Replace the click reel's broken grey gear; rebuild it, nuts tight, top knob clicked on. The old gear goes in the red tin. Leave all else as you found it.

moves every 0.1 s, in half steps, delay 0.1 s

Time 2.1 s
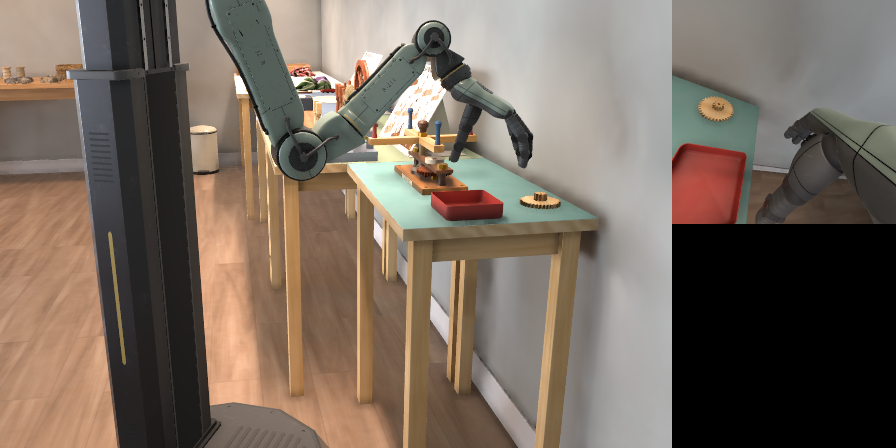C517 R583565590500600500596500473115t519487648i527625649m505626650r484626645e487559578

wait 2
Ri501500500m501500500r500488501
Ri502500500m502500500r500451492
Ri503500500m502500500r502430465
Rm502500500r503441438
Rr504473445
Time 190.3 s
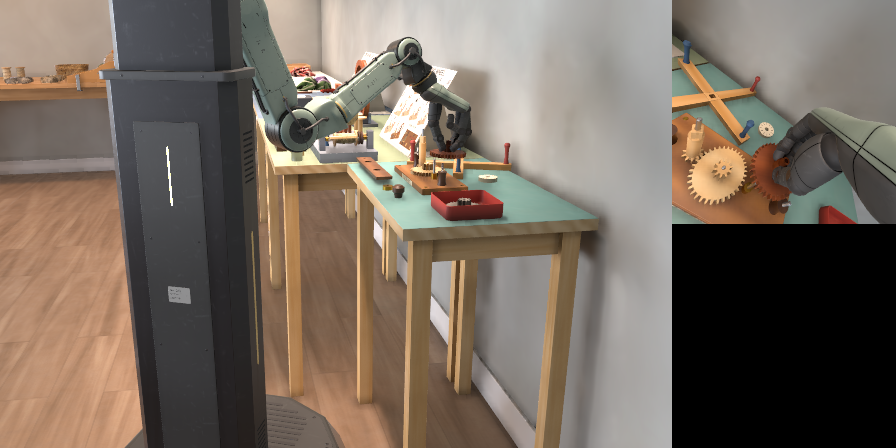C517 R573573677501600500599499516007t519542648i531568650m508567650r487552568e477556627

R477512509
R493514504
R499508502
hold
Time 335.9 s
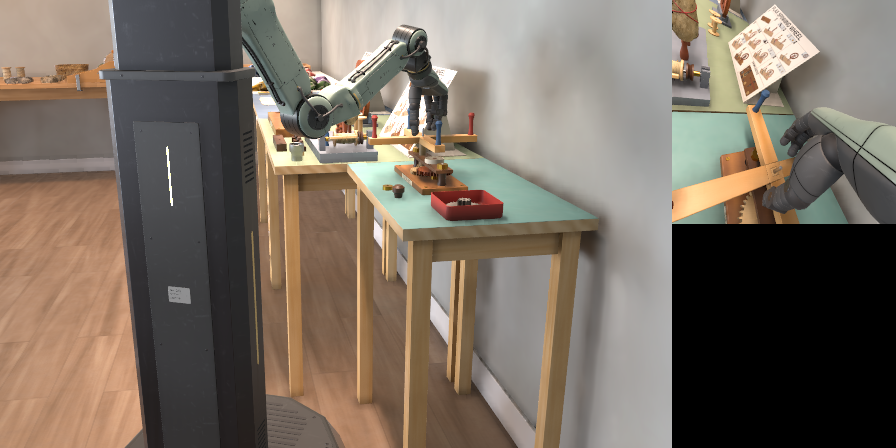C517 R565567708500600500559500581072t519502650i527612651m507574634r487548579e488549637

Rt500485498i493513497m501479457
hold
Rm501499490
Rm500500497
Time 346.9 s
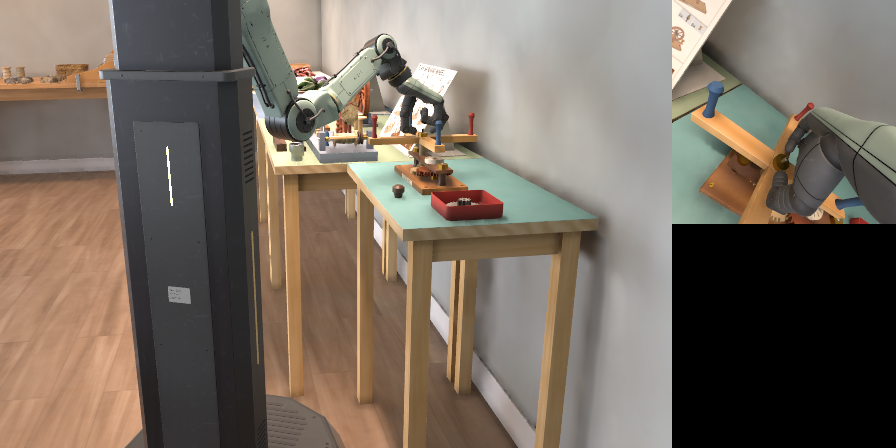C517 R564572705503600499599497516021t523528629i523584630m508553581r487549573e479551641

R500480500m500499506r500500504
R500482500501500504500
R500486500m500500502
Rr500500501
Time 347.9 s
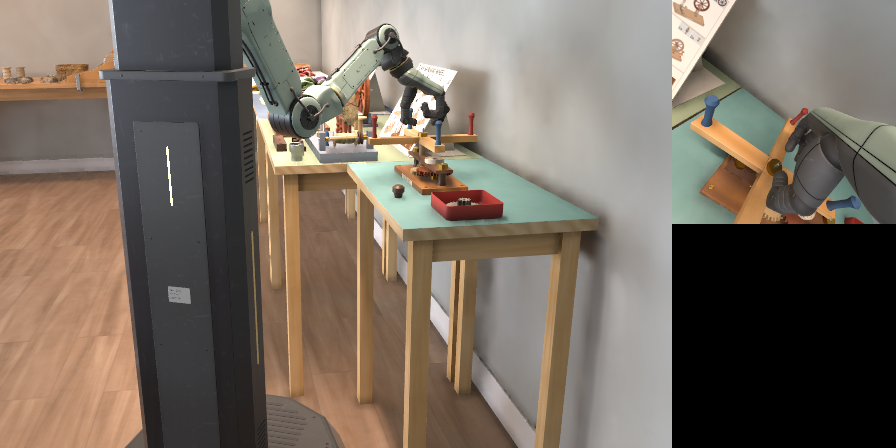C517 R564567705501600500599499516022t523528629i523585632m508552590r487548580e481550642

Rt501467518i504534515m499544555
Rt500468508i506525506m501568542
Rt497481501i507511501m502549520
Rt496490498i505506499m501531502
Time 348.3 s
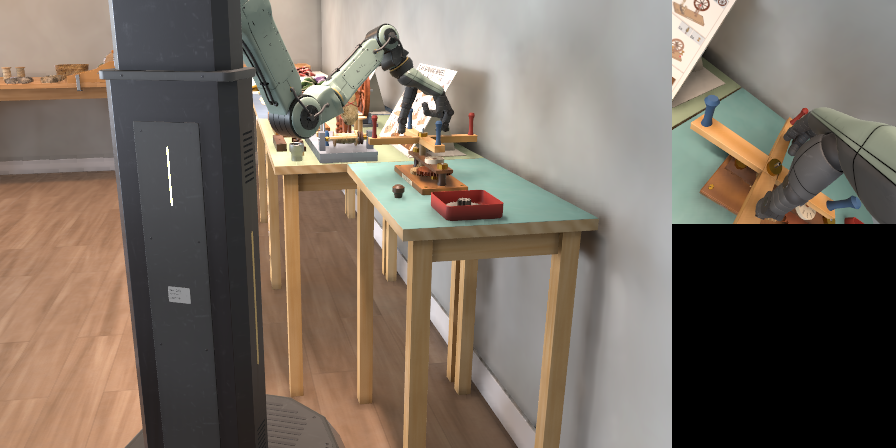C517 R564567705501600500599500516108t522491648i528622650m508614651r487548580e481550642

Rt497496499m501512499
Rm500507499
R499496496t500506501i500496501m500497500
R494488487t500510501i500492501m500491500
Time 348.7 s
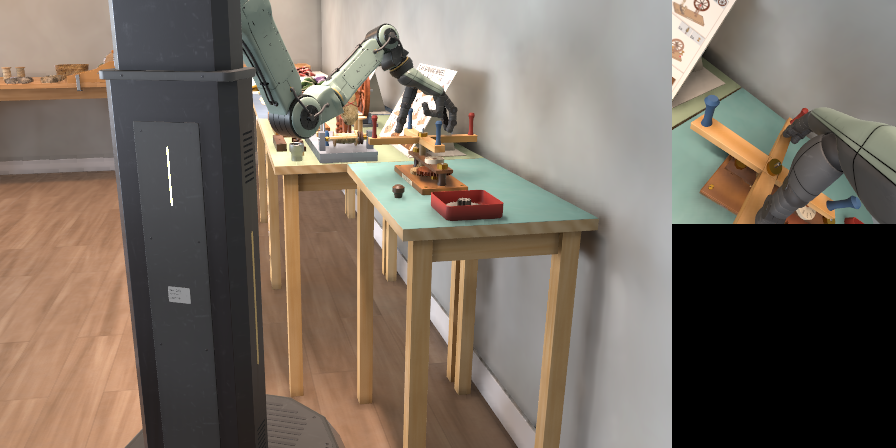C517 R564566705501600500599499516115t520489648i531624649m508624650r487548580e481550642

R490478474t500512501i500490501m500488500
R483468455t500511500i500490500m500489500
R475462436t500511500i500490500m500489500
R471458423t500511500i500490500m500489500
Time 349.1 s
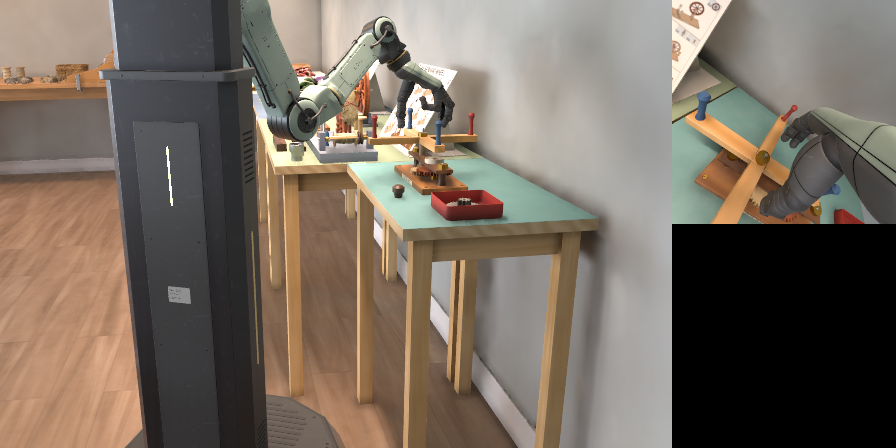C517 R561560696501600500599499516087t520504649i531610650m508610650r487548580e479552638

R470456419t500511500i500490500m500489500
R472460425t500511500i500490500m500489500
R475468436t500510500i500490500m500489500
R482480451t500509500i500490500m500489500
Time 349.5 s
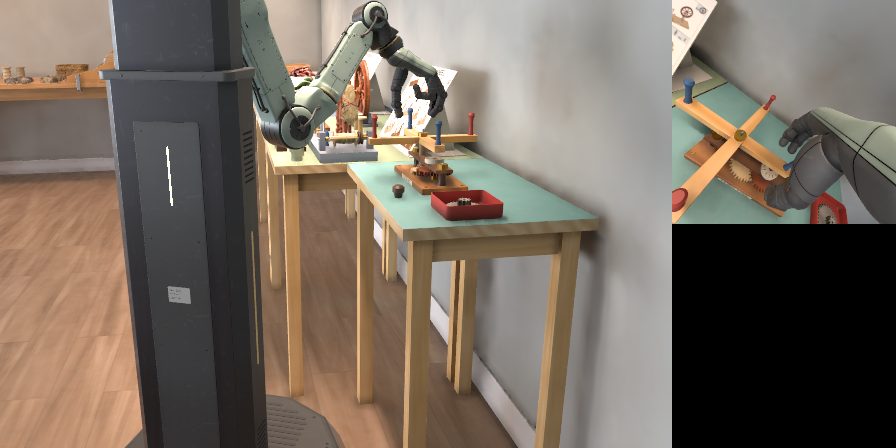C517 R555551679501600501599499516060t520517649i531597650m508595650r487548580e477555632

R483490457t500507500i500494500m500495500
R481498449t500502500i500495500m500496500
R479506442t500502500i500496500
R480518445i500497499
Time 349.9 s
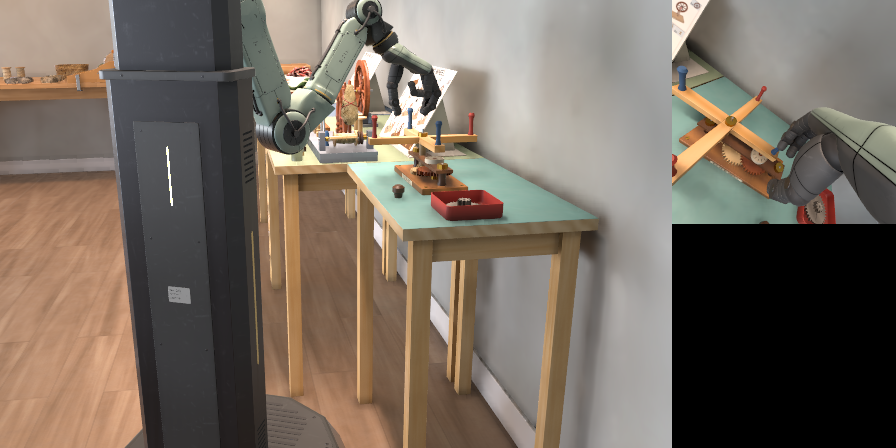C517 R551550670501600500599499516048t520523649i531590650m508589650r487548580e475556628

R482532453t500499500
R483552457t500501500
R483568455
R482578451
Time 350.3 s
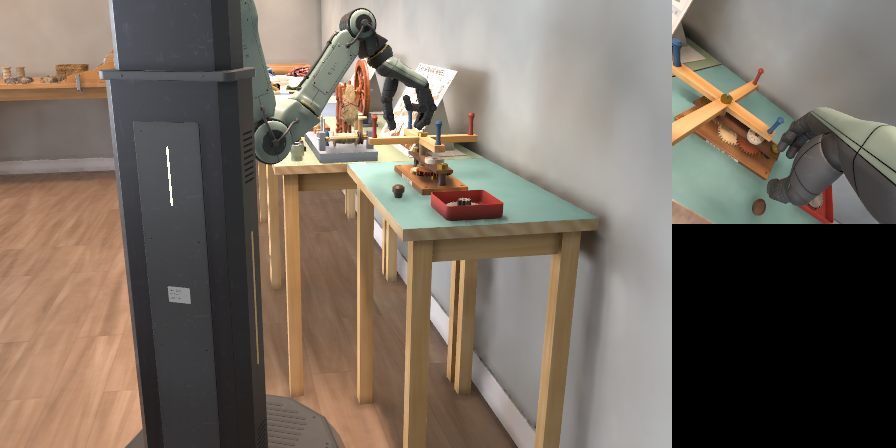C517 R547559659500600500599500517046t520523649i531588649m508588650r487548580e465560619

R482580451
R483574455
R485560463
R490542474
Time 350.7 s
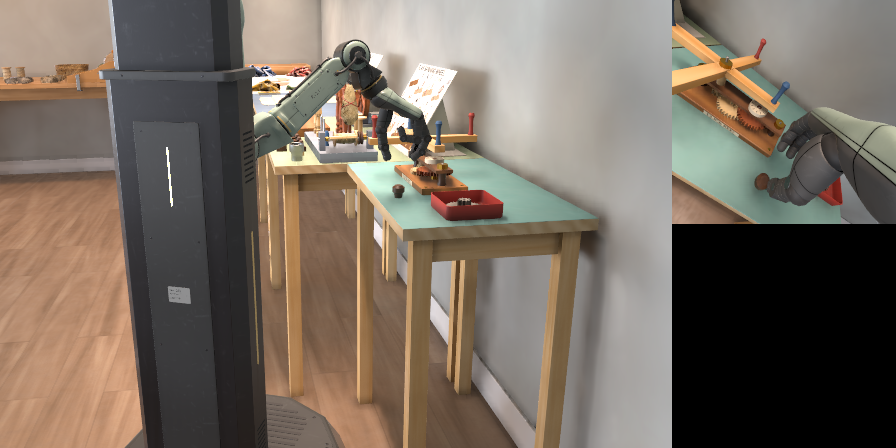C517 R543576649500600500599500517045t520524649i531588649m508588650r487548580e449562609

R494524487
R498512494
R499506496
hold
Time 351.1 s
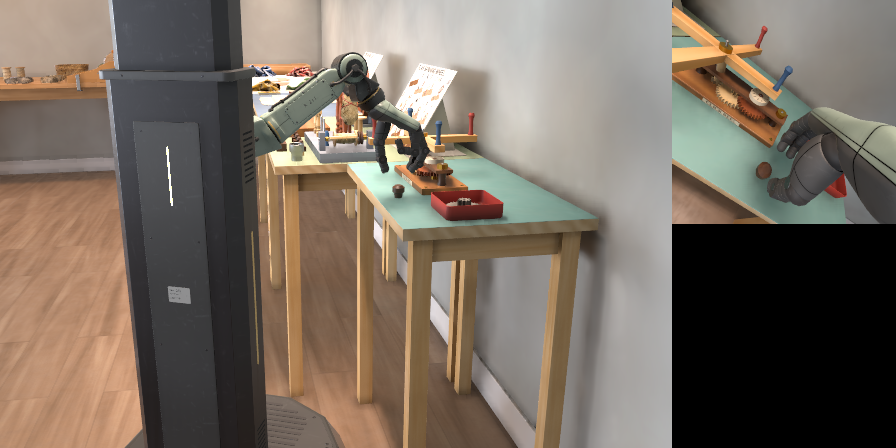C517 R542581646500600500599500516045t520524649i531588649m508588650r487548580e442562606

hold
hold
R501514504
R500532508
R501548510501502502500
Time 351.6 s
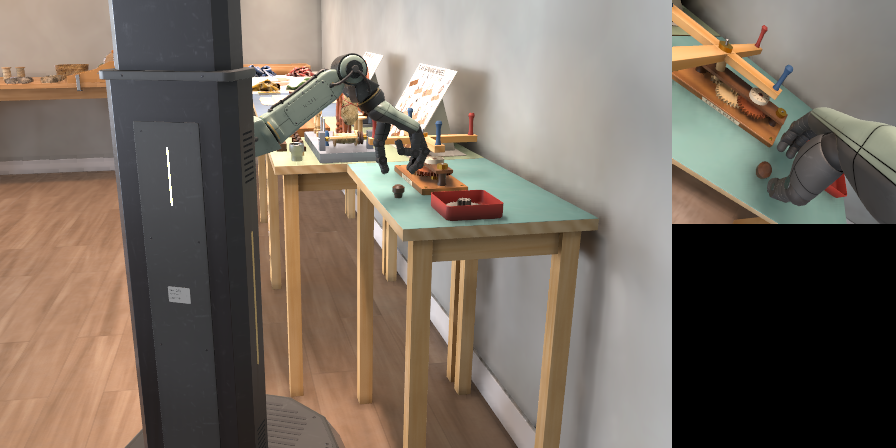C517 R542583646501600500599499516045t520524649i531588649m508588650r487548580e441562606

R501552510
R500544506500500500500
R499530502
R500516500
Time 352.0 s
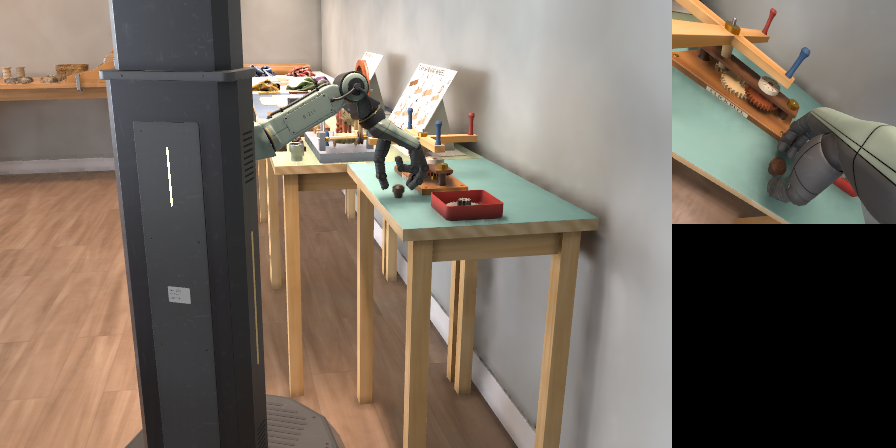C517 R542593648499600500599501516045t520524649i531588649m508588650r487548580e439562605

hold
hold
hold
Rt500504500i500498501m500496500
Rt500505500i500496501m500495500
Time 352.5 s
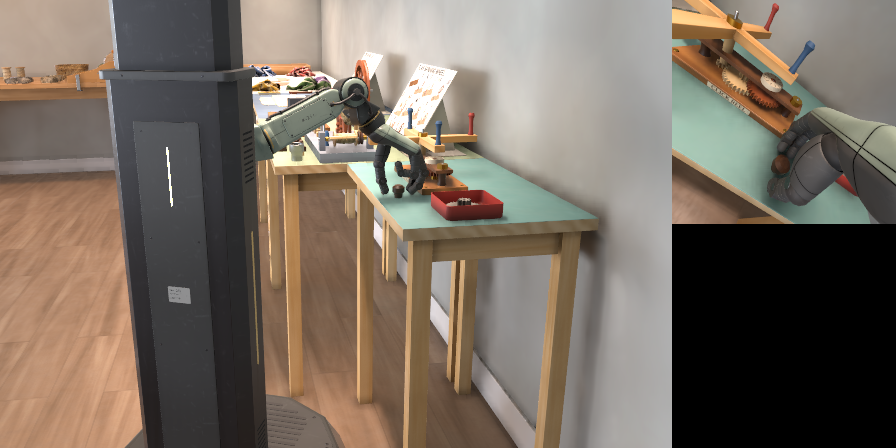C517 R542594648500600500599500516045t520524649i531588650m508588650r487548580e439562604

Rt500505500i500496500m500495500
Rt500505500i500494500m500495500
Rt500504500i500494500m500495500
Rt500505500i500495500m500495500
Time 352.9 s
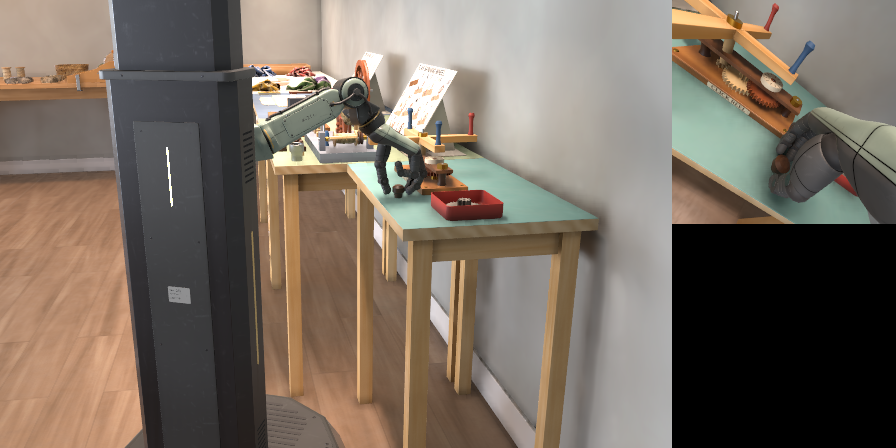C517 R542594648500600500599500516032t520530649i531582650m508581650r487548580e439562604

Rt500505500i500494500m500495500
Rt499505500i500494500m500495500
Rt499500500i500494500m500499500
Rt501509497i499496498m500496498r500500499
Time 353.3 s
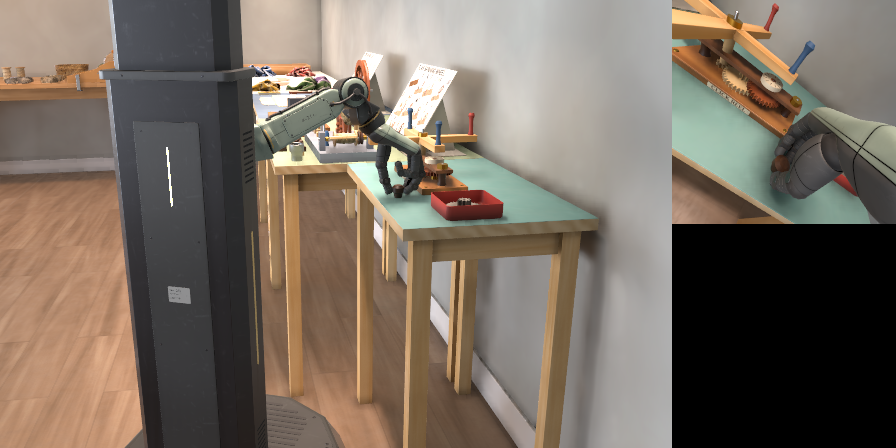C517 R542594648500600500599500516023t519533649i531576651m508576650r487548580e439562604

Rt502519494i498493497m500493496r500500496
Rt503524493i498491497m500491496
Rt502517495i499492497m500493497r500500496
Rt502517495i499491497r500500497
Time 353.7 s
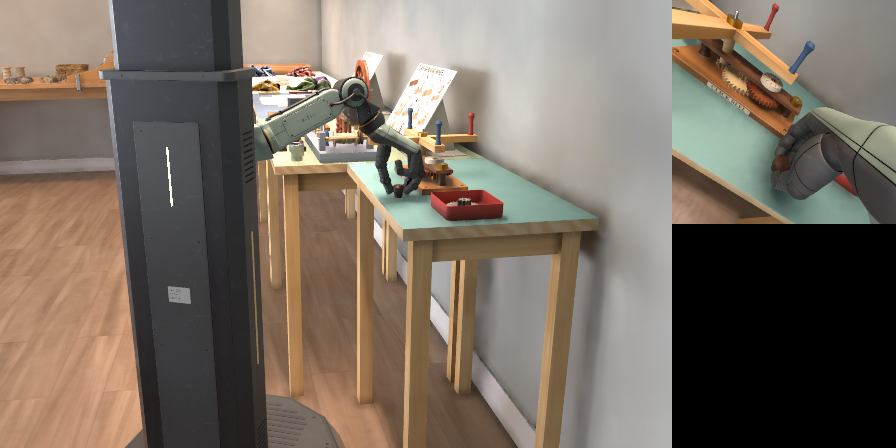C517 R542594648500600500599500516021t519536648i531576650m508576649r487548576e439562604

Rm499492497r500500497
Rt502518495r500500497
Rr500501497
R500496500t503519494i498490497m500492497r500501497
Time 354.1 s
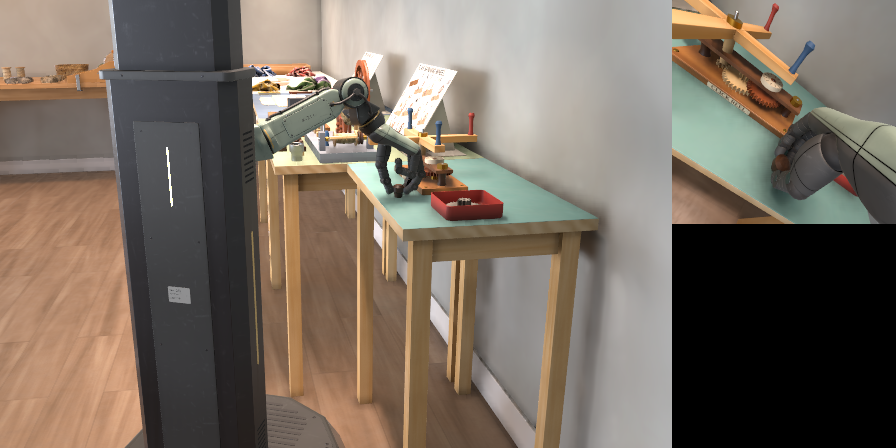C517 R542594648500600500599500516020t519536648i531576650m507575649r487549572e439562604

R500490500r500501497
R501480502t503520494i498489497m500492497
R502470508m500491497r500501498
R507458519r500502499
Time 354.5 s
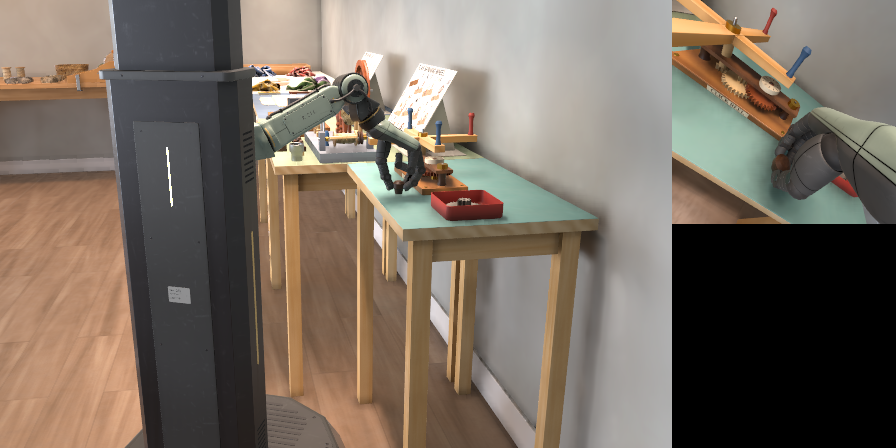C517 R543590649500600500599500516020t520537648i531577650m508575649r487550569e440562605

R512444536t503520493i498488496
R518432549
R521424558t503523493i498487496m500490496r500500499
R522420562
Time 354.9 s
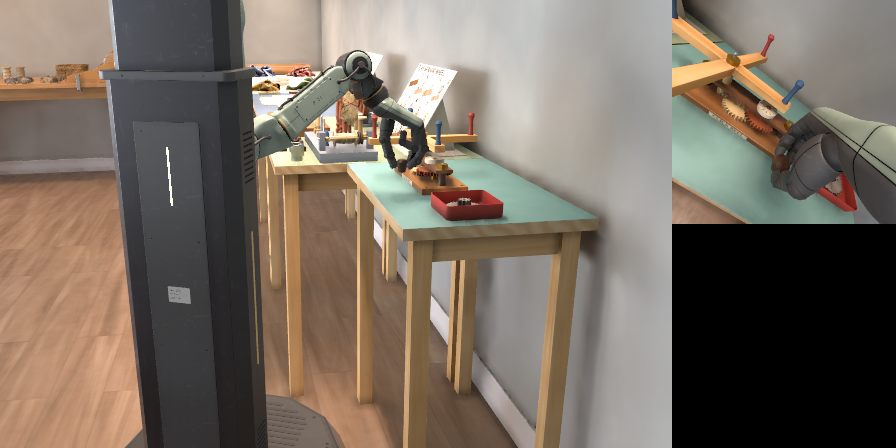C517 R546576659500600500599500516020t520537648i531576650m508575649r487552568e453562612

R523420564
R522424560t503523492
R521434557
R519452551
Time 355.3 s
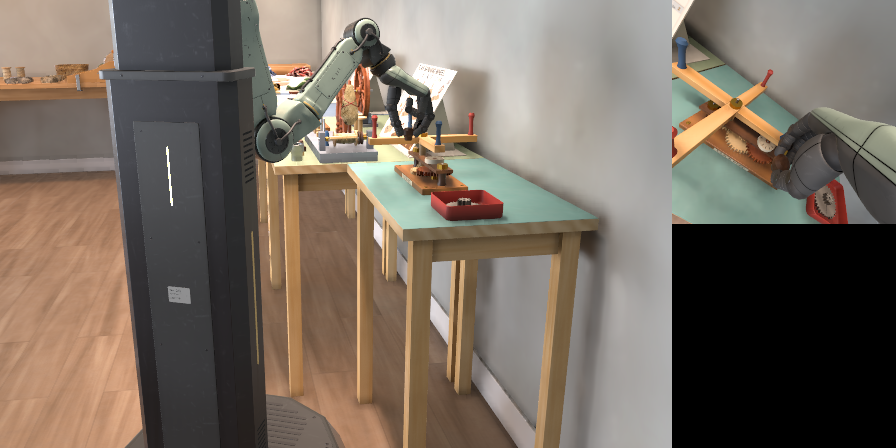C517 R550561671500600500599500516020t520537648i531576650m508575650r487551567e466559622

R518474547
R520490555
R526498569
R530500583
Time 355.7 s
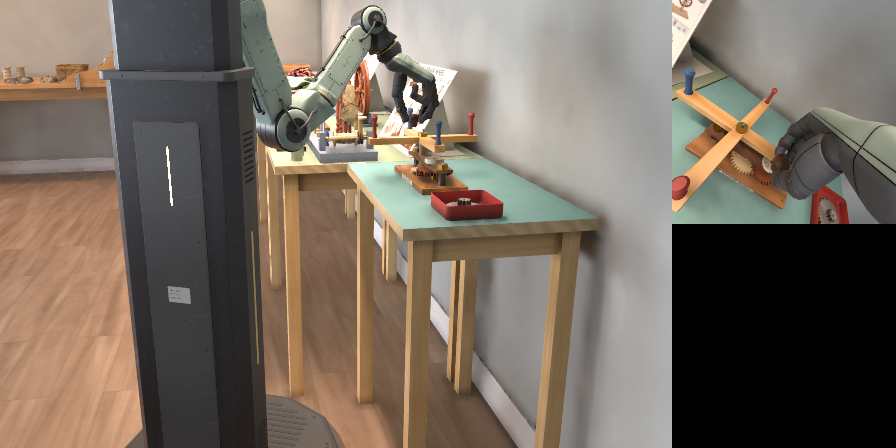C517 R555556683499600500599501516020t520537648i531576650m508575650r487551567e475555631

R532500591
R531502587
R525504572
R518510547
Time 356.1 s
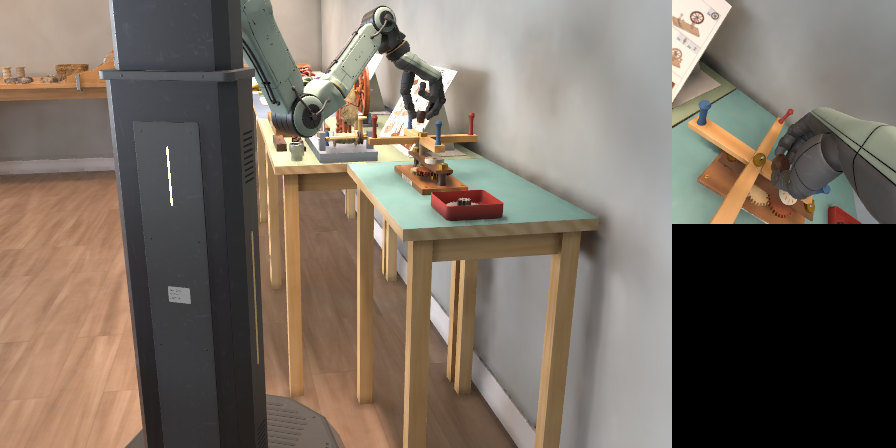C517 R562556702499600499599501516020t520537648i531576650m508575650r487551567e482549643

R509514523
R502514508
R501510502
hold
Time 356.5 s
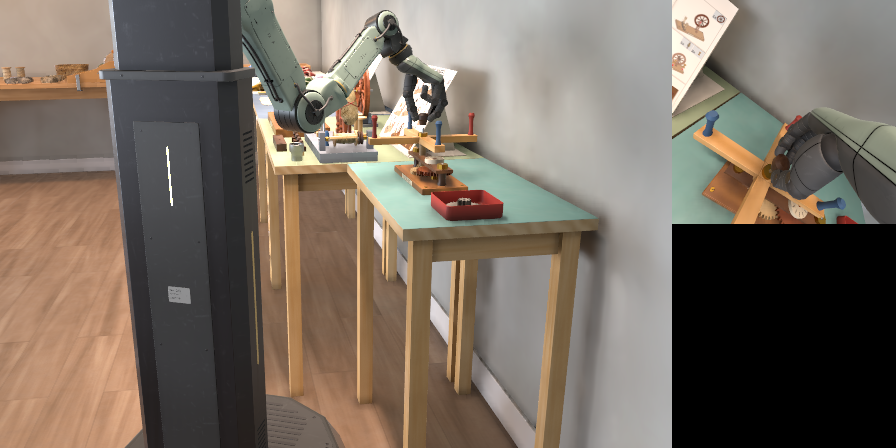C517 R563559707500600500599501516020t520537648i531576650m508575650r487551567e484547646

hold
hold
hold
R499506498499500498500
R499510496499500496500
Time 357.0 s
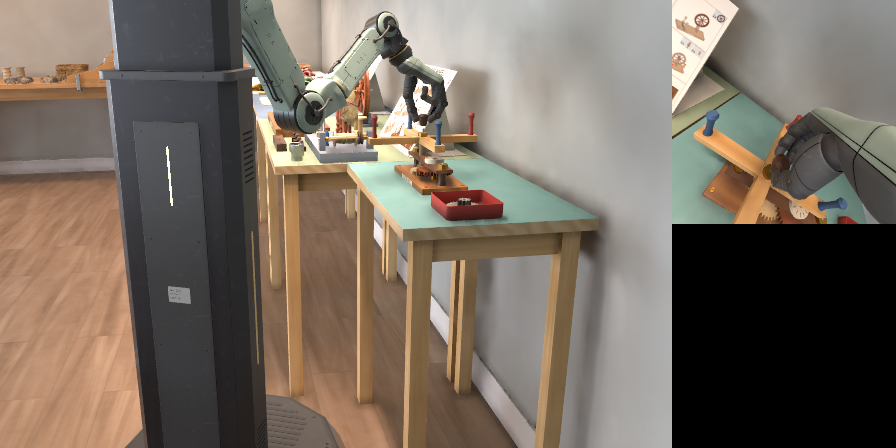C517 R564560706500600500599500516020t520537648i531576650m508575650r487551567e483548645

R497510497
R498508499
R500506500
R500508500
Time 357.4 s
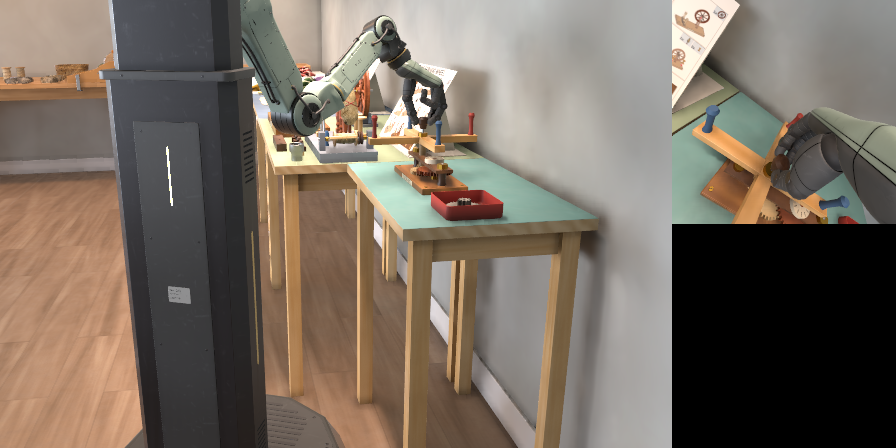C517 R563561706502600500599498516020t520537648i531576650m508575650r487551567e482549644

hold
hold
hold
hold
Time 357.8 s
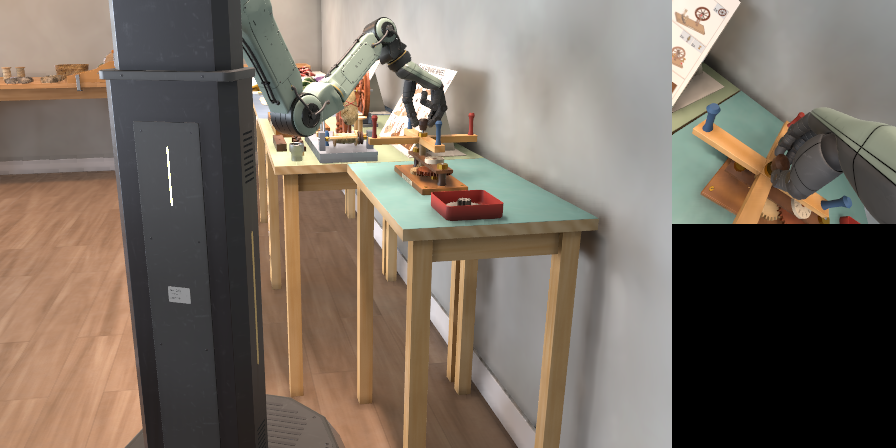C517 R563562706501600499599499516020t520537648i531577650m508575650r487551567e482549644

R500504500t504531488i497482494m499485493
R500508500t504533487i497481493m499484492
R500512500
R499514498i497481493
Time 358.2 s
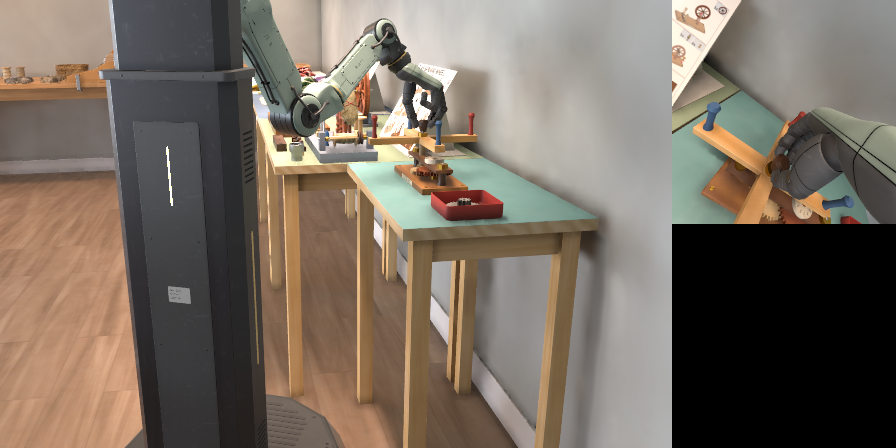C517 R563563706501600500599499516019t520537648i531576650m507575649r487551567e482549644

R499516498t505534486
R500522500
R500526500
R500528500498500501500t504534486i497482494
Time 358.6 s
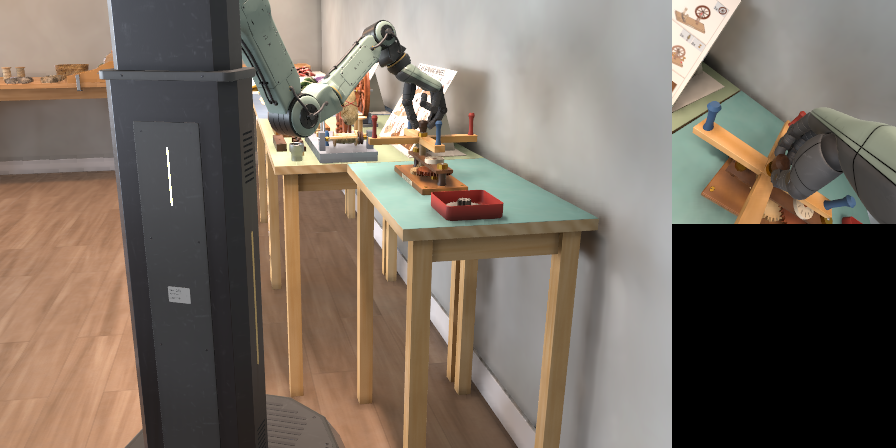C517 R563564706502600500599498516019t520537648i531576650m507574649r487551567e481549643

hold
R499526498
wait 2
R499516498
R499508498
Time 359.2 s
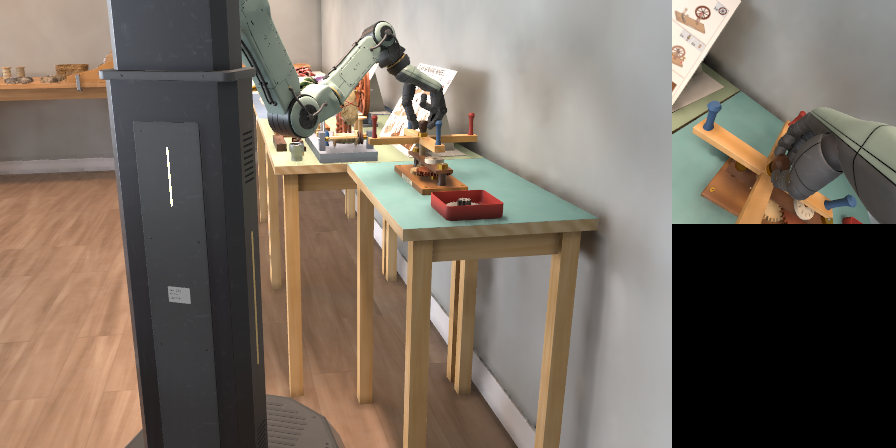C517 R563564706503600501599497516019t520537648i532576650m507574648r487551567e481550643

R500502500
R499498498
R499496498
hold
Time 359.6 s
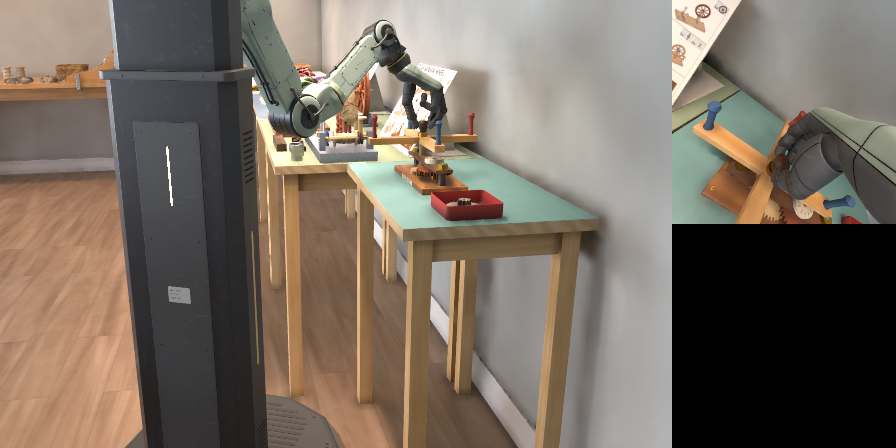C517 R563564706502600499599498516019t520537648i532576650m507575649r487551567e481550644

R499494498
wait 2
R499496498t501518494i498491497m500492497
R499498498t500501500i500499500m500499500
Rt500499500i500501500m500501500
R500500500
R500500500t500500499i500501499m500501499
R500498500t500500499i500501500
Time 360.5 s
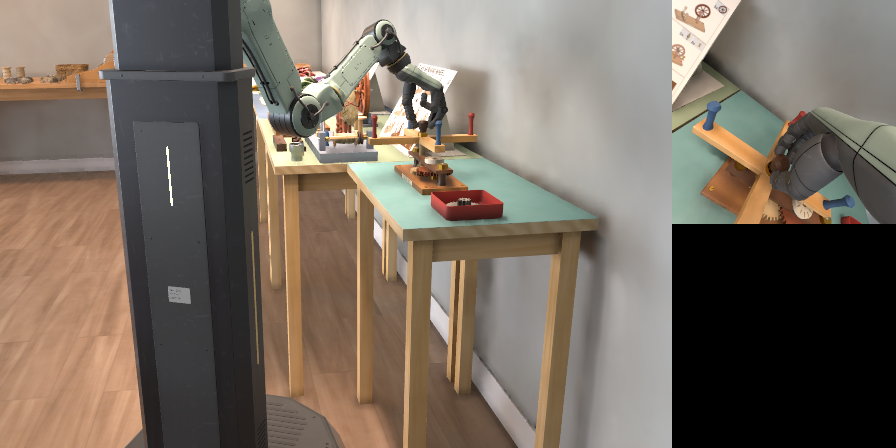C517 R563564706502600499599498516023t521535648i532578650m507576649r487551567e481549644

R500492500t500496500i500505500m500505500r500500501
R500486500t499491500i499508500m500509500r500498506
R500482500t499489501i499508500m500510501r500497508
R500480500t499493501r500497508
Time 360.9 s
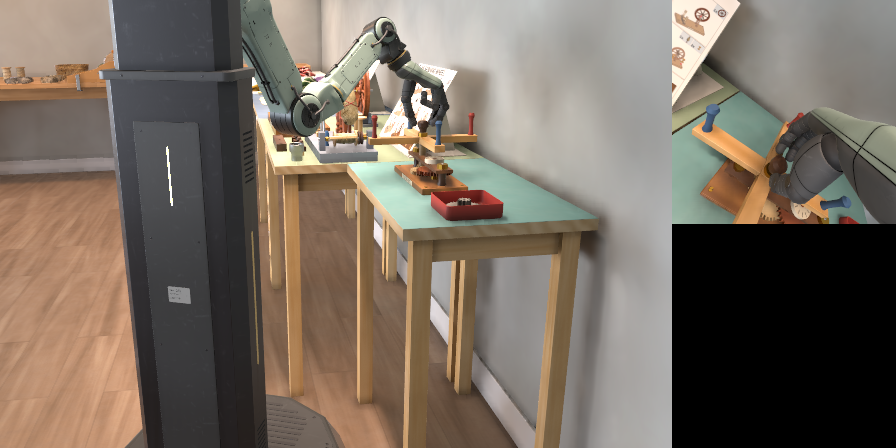C517 R563562706502600499599498516036t520529648i531585650m508583649r487550571e482549644

R500478500r500499506
R500478500m501501500r500500504
R500474500t500501500r500501503
R498466499
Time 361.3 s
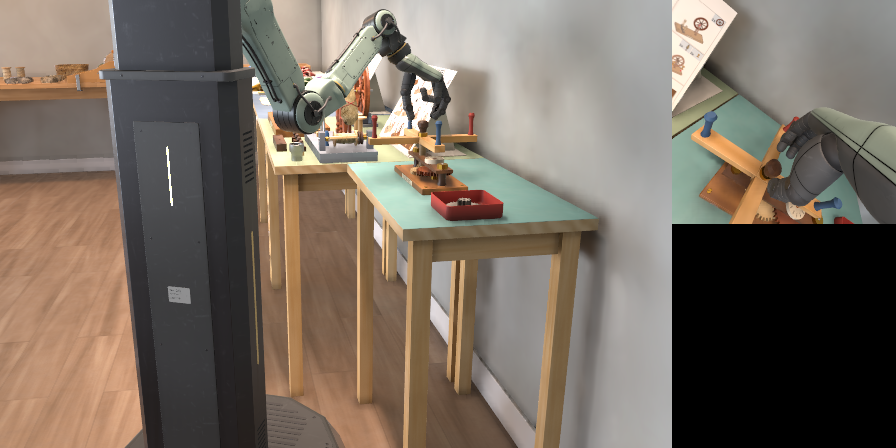C517 R563557706502600500599498516045t519524649i531588650m508588650r487548578e483548646

R494452495r500500501
R489440491
R475436480
R464438471501500502500
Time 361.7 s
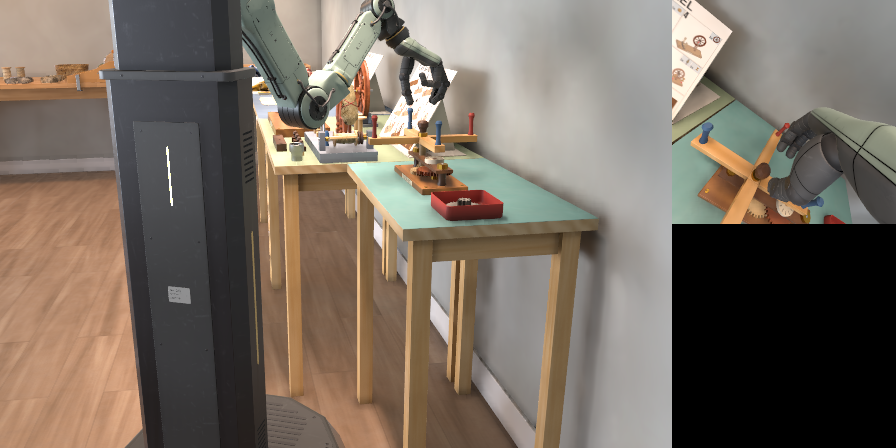C517 R561544704502600500599498516044t519525649i531588650m509588650r487548580e486545649

R461448467
R467460472499498504500
R478476481
R489490491499500502500
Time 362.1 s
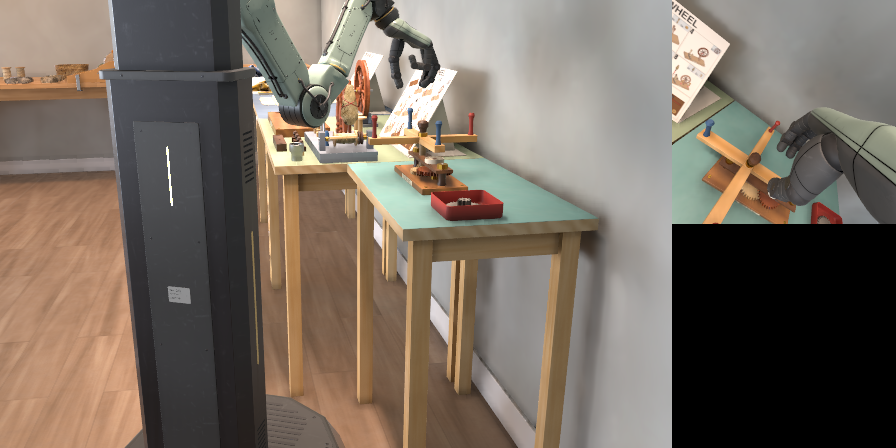C517 R554534698501600500599499516044t519525649i531588650m509588650r487548580e487544649

R495498497
hold
R500500500500500500500
hold
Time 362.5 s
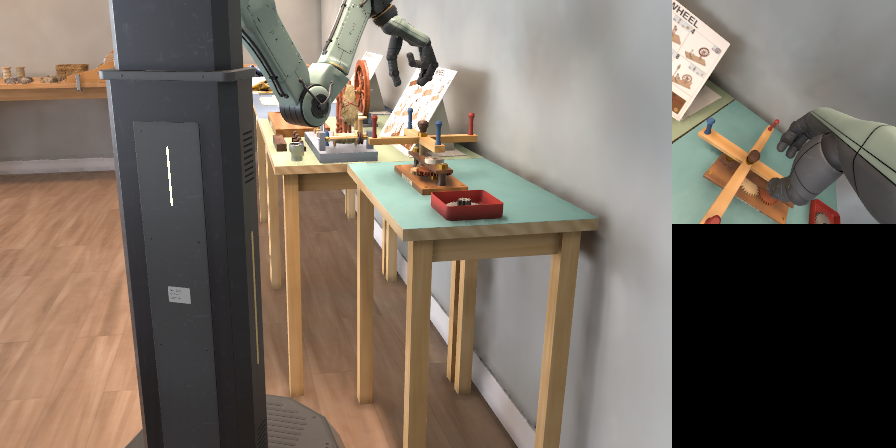C517 R553534697501600500599499516044t519525649i531588650m509588650r487548580e487544650

hold
hold
hold
hold
